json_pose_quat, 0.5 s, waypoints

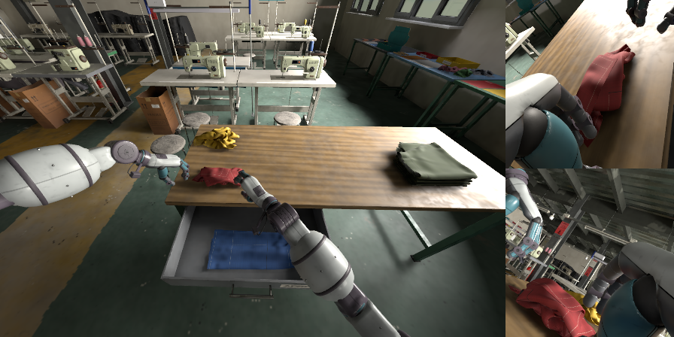R 657 52 880, 61 43 -67, 54 39 75, 40, tips 21 28 153, 30 88 155, 6 88 154. L 699 345 885, 3 -3 -100, -65 76 -4, 39, tips 22 -28 153, 30 -88 154, 6 -88 154. Base. Head 0 45. Camera 184 0 1471, 71 0 -71, 0 -100 0
{"right": {"position": [0.657, 0.052, 0.880], "rotation": [0.190, 0.420, 0.810, 0.361], "gripper": 0.040, "thumb": [0.021, 0.028, 0.153], "index": [0.030, 0.088, 0.155], "middle": [0.006, 0.088, 0.154]}, "left": {"position": [0.699, 0.345, 0.885], "rotation": [0.010, -0.345, 0.938, -0.019], "gripper": 0.039, "thumb": [0.022, -0.028, 0.153], "index": [0.030, -0.088, 0.154], "middle": [0.006, -0.088, 0.154]}, "base": [0.000, 0.000, 0.000], "head": [0.000, 0.786]}

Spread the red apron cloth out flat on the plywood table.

{"right": {"thumb": [0.021, 0.027, 0.153]}, "left": {"position": [0.728, 0.341, 0.878], "rotation": [0.007, -0.299, 0.954, -0.015], "gripper": 0.029, "thumb": [0.022, -0.032, 0.153], "index": [0.030, -0.085, 0.154], "middle": [0.006, -0.084, 0.154]}}
